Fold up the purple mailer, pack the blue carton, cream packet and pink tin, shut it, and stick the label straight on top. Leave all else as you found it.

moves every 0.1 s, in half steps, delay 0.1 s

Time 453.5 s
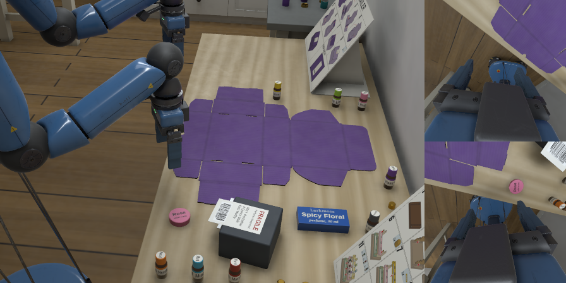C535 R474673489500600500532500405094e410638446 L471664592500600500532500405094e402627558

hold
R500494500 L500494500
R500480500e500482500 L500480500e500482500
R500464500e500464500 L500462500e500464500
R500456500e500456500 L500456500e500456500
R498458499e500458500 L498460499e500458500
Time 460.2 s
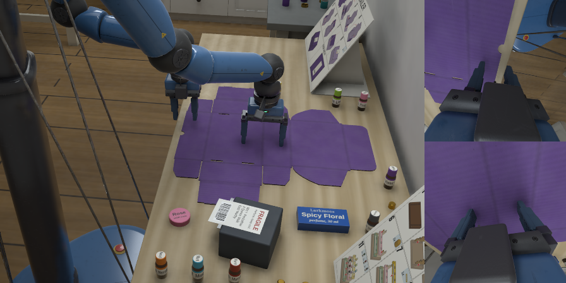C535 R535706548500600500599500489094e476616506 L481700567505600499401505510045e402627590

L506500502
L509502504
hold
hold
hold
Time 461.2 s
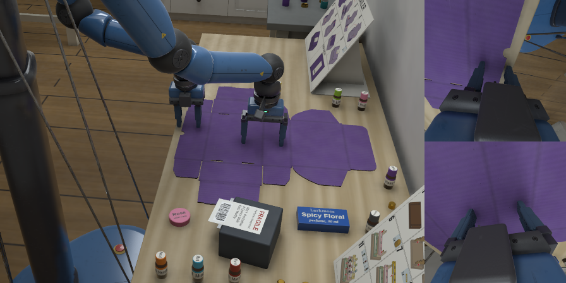C535 R535706548500600500599500489094e476617506 L483706567505600500401505510045e406628588

L515502500
L515500500
L519498502
L520494500
L516490498499500497500
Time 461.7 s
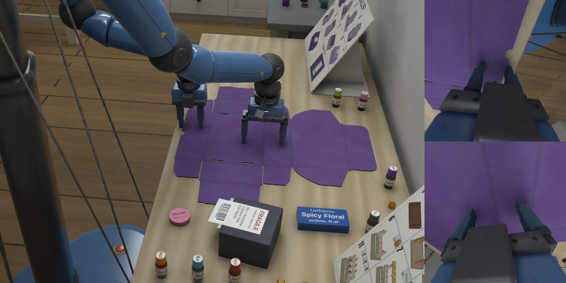C535 R536706548500600500599500489094e476616506 L485707568504600500401504510047e408628588

L516480498498500495500
L517472496499500493500
L521466496499500491500
L526460496498500488500
L535454495497500486500
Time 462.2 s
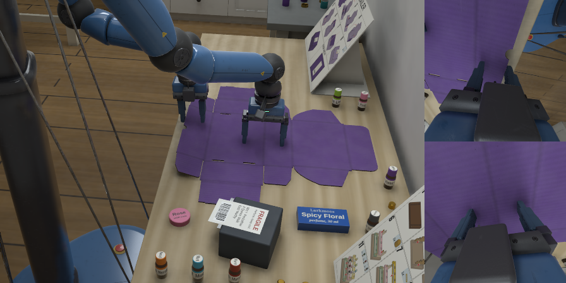C535 R536706548500600500599500489093e476616506 L486700568507600500401507511047e407628588

L537454494496500483500
L509468499498500480500
L481482503498500475500
L463508506496500474500
L460534507496500474500
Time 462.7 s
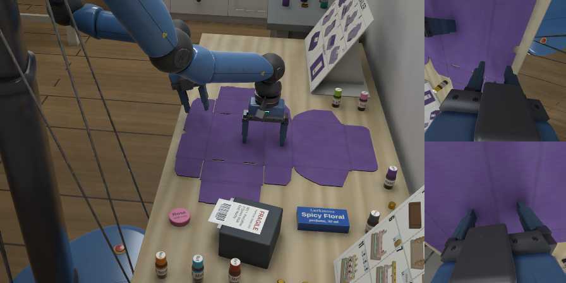C535 R536706548500600500599500489093e476616506 L488692567527596498404527511045e399627591

L474554504498500480500
L490560502498500488500
L498538499498500495500
L502512501
hold
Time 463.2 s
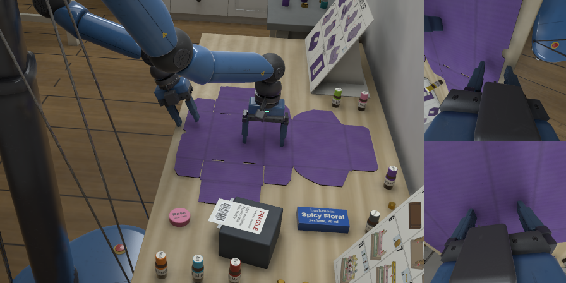C535 R536706548500600500599500489093e476616506 L483703567539592496409539510045e389624595

hold
L507512503505500535500
L511520505508500567500
L514514502505502554500
L513510501502502525500
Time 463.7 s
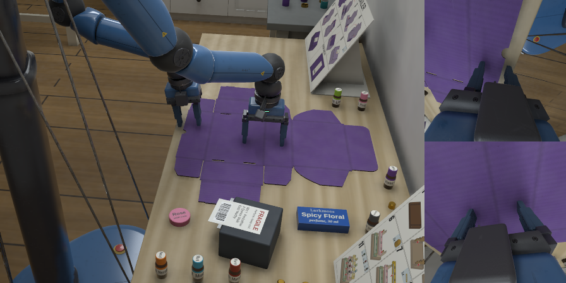C535 R536706548500600500599500489093e476616506 L484706568512599499401512511045e400627590

L511508500
L513502499
L515500500
L518498499
L518496499
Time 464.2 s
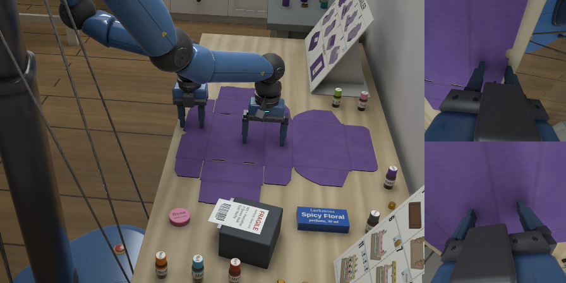C535 R536706548500600500599500489093e476616506 L486707568505600500401505512046e408628588

L518492499
R504502502 L500502500500500500500
L497506501500500500500
hold
hold
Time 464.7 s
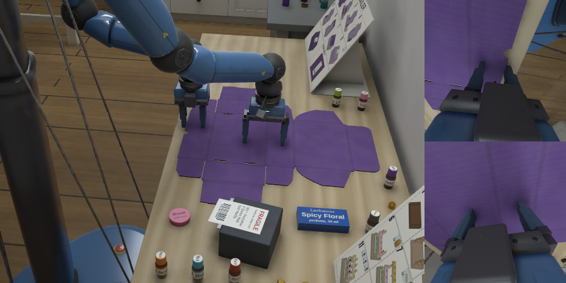C535 R536706548500600500599500489094e476616506 L487707568504600500401504512045e409629587

hold
L484482502498500475500
L471466503494498454500
L475474502495498465500
L491490501497500486500
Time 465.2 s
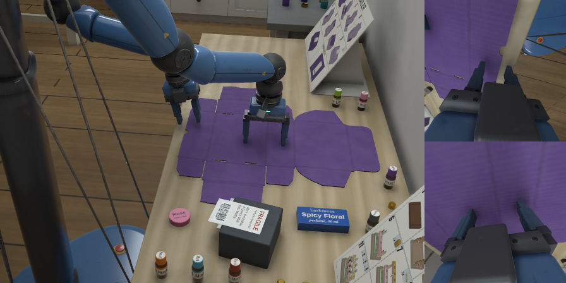C535 R536706548500600500599500489094e476616506 L483702568524597497404524511045e396626591

hold
hold
hold
hold
L498500499
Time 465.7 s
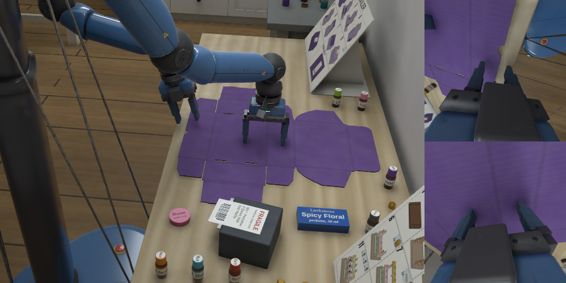C535 R536706548500600500599500489094e476616506 L483702568527596497404527511045e393625593

L494500499
hold
hold
R500510500 L516516498504500526500
R498518499 L529528499506502546500
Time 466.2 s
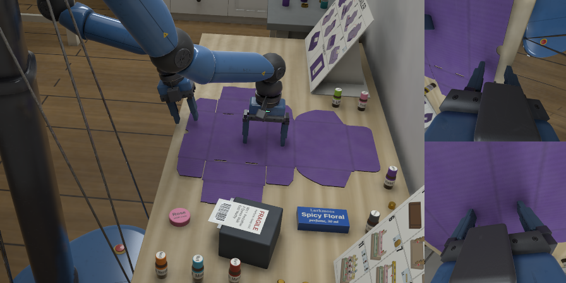C535 R536706548500600500599500489094e476616506 L482703568524597497404525511045e392625593

R498520499 L529522499504502532500
L520516500502500512500
L514508502
R498520499 L515502500
L515500500
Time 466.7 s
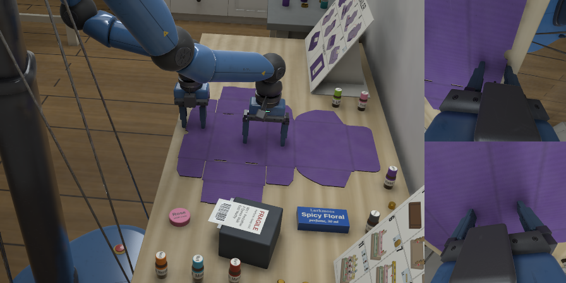C535 R536706548500600500599500489094e477616506 L487707568506600500401506512045e409628587

L518498499
L518496499500500500500
L518490499
L518482499500500496500
L518474499499500493500
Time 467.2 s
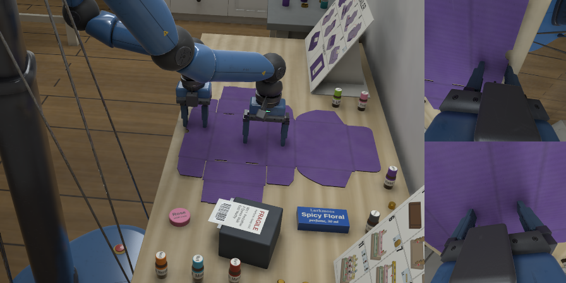C535 R536706548500600500599500489094e477616507 L488705568504600500401504512046e411629587

R504502500 L497510501499500502500
L496520500500500504500
hold
hold
hold
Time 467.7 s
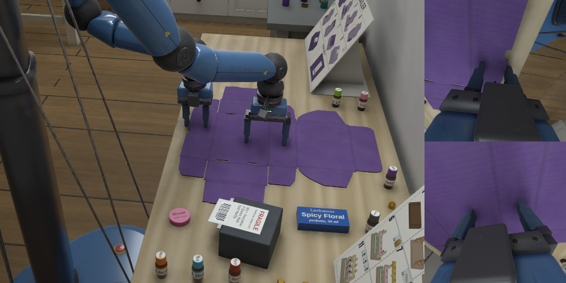C535 R537706548500600500599500489094e477616506 L489706568503600500401503512046e411629587

hold
L483486504497500472500
L470474504493498451500
L472478503493500465500
R496502500 L491490501497500486500
